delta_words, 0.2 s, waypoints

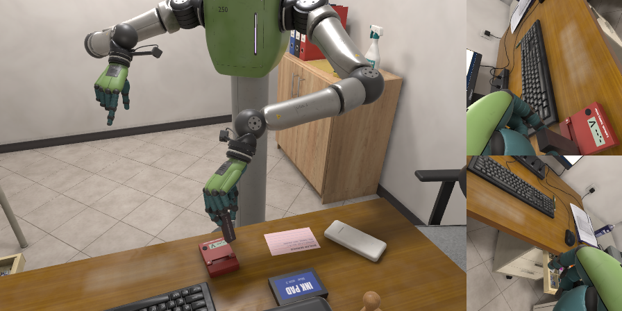R -343 374 900, -14 99 1, -13 -1 -99, 72, tips 15 -12 123, 15 106 123, 6 43 74, -10 40 66, -21 39 59. L -30 515 599, 17 94 -28, 83 1 56, 9, tips 15 -32 124, 15 -67 125, 6 -45 64, -10 -41 58, -22 -41 53. Camera 631, -1 50 86, 100 3 0

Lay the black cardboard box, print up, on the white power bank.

R tipaway 0 close 1t500500501i500500500m500500500r500500499l500500500 L right 50 away 4 tipnear 4 ccw 2 tipright 3 close 9t500493498i501507498m500500500r500500500l500500500
